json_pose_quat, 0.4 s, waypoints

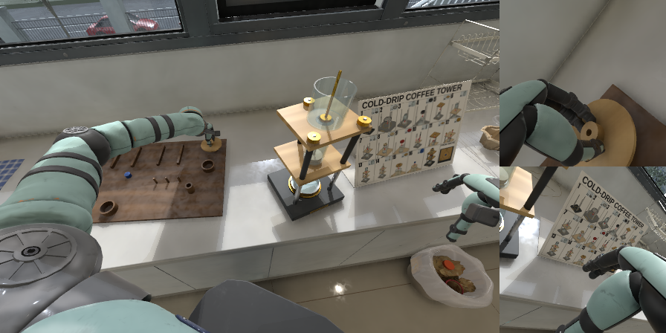R 399 -225 1053, 0 0 -100, 100 0 0, 81, tips 13 -10 103, 18 89 104, 3 90 105. L 606 427 835, 0 0 -100, -94 -35 1, 17, tips 13 -22 104, 20 -52 105, 5 -51 105. Base. Head 22 45. Camera 124 32 1384, 58 27 -77, 37 -93 -4
{"right": {"position": [0.399, -0.225, 1.053], "rotation": [0.001, -0.708, -0.707, 0.000], "gripper": 0.081, "thumb": [0.013, -0.010, 0.103], "index": [0.018, 0.089, 0.104], "middle": [0.003, 0.090, 0.105]}, "left": {"position": [0.606, 0.427, 0.835], "rotation": [0.003, 0.822, -0.570, -0.001], "gripper": 0.017, "thumb": [0.013, -0.022, 0.104], "index": [0.020, -0.052, 0.105], "middle": [0.005, -0.051, 0.105]}, "base": [0.000, 0.000, 0.000], "head": [0.386, 0.781]}

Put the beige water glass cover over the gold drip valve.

{"right": {"position": [0.398, -0.226, 1.054]}, "left": {"position": [0.599, 0.378, 0.914], "rotation": [0.001, 0.809, -0.588, 0.000], "gripper": 0.002, "thumb": [0.014, -0.037, 0.100], "index": [0.019, -0.045, 0.103], "middle": [0.005, -0.044, 0.102]}}
